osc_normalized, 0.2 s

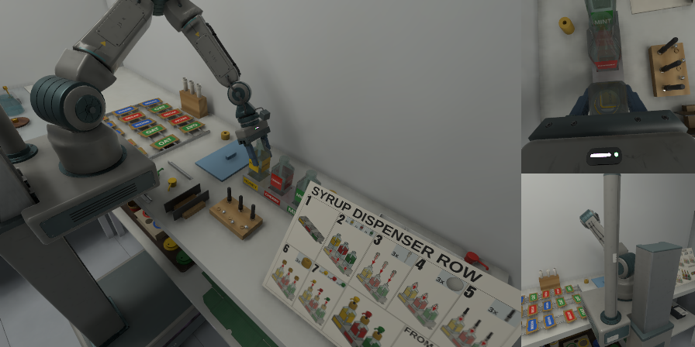R 476 -256 119, 0 -49 -87, -100 0 0, 58. Base. Camera -74 -706 648, 59 49 -64, 67 -74 6

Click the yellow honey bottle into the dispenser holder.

[0.001, -0.001, -0.069, 0.000, 0.000, 0.000, 0.13, 0.000, 0.000, 0.000]
